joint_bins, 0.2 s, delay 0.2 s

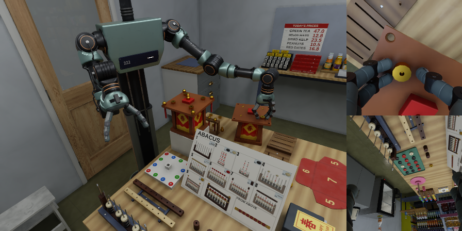R joints 19 0 127 0 -111 -90, 541 -238 398, 56 0 -83, 0 100 0, 126, tips 0 -75 146, 12 74 147, -12 74 147. L joints 41 29 47 21 -92 42, 575 505 195, 0 0 -100, -49 -87 0, 32, tips 0 25 145, 12 -24 146, -12 -24 146. Torso joints 935. Base. Camera 1142 -350 795, -76 39 -52, 50 86 -8

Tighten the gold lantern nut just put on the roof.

128 128 128 128 128 128 255 128 128 128 128 128 128 128 128 128 129 128 126 127 128 212 63 128 128 128 128 128 128 128 128 128 128 128 128 128
